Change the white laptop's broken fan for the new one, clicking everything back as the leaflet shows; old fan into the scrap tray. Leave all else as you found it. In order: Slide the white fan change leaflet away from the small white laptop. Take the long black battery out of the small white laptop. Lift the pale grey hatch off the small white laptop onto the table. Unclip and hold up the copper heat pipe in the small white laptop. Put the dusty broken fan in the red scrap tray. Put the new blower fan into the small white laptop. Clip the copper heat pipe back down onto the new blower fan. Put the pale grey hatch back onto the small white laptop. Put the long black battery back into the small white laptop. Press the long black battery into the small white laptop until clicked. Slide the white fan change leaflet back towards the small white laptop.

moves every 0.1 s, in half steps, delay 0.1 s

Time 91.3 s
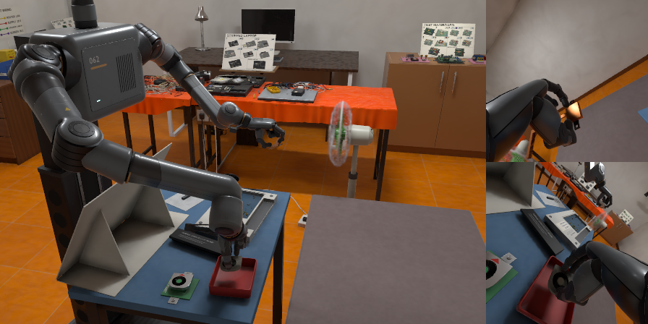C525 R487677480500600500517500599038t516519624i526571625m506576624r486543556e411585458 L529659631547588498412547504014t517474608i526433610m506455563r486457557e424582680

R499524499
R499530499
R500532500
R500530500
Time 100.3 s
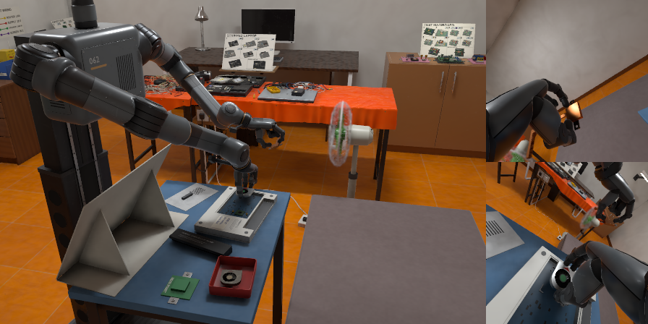C525 R497681583500600500537500593050t517514624i527580625m506580624r486543556e437586505 L529659631547588498412547504014t517475608i526433610m506455563r486457557e424582680

R500504492499498499500e493512493
R500506489499496499500t503539489m500481495e488520492
R497506489e491514492
R498506493e493512496
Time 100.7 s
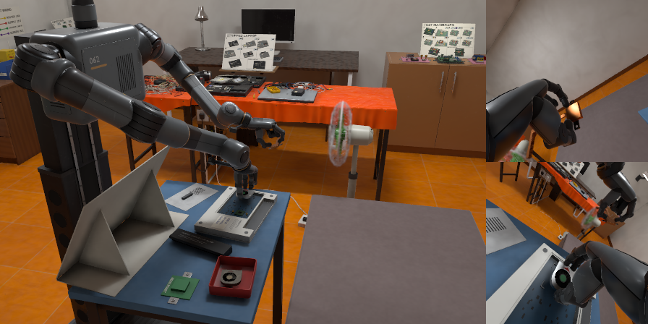C525 R497682581501600499536500593050t517514624i527580625m506580624r486543556e435589504 L529659631547588498412547504014t517475608i526433610m506455563r486457557e424582680

R499508499e493514502
R499512501e492518506
R500512500e490518507
R499510499e492516506
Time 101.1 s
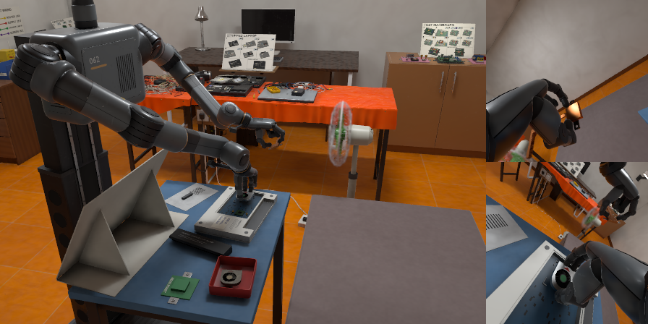C525 R497684581501600499536500593050t516514624i527580625m506580624r486543556e434591504 L529659631547589498412547504014t517475608i526433610m506455563r486457557e424582680

R500506500e492512503
R500502500
hold
hold
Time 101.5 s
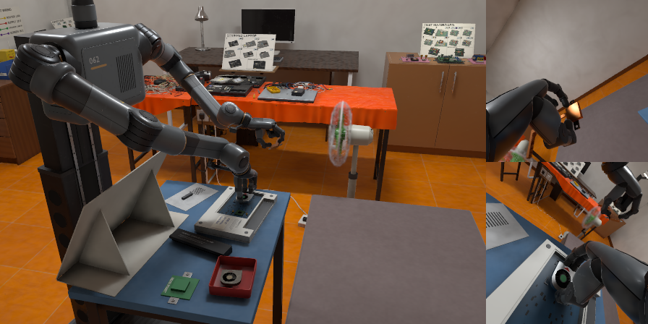C525 R497685581501600499536500593050t516514624i527580625m506580624r486543556e432594505 L529659631547588498412547504014t517475608i526433610m506455563r486457557e424582680

hold
R499502501
hold
R499504501500498500500
R500506500
hold
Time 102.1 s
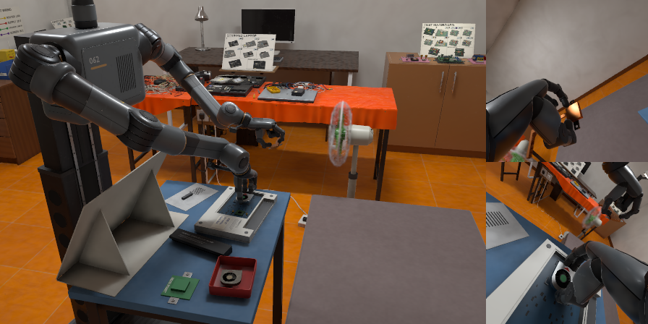C525 R497686581501600499535500594050t516514624i527580625m506580624r486543556e432594506 L529659631547588498412547504014t517475608i526433610m506455563r486457557e424582680

R497504500500500500500
hold
hold
R500500500500500500500
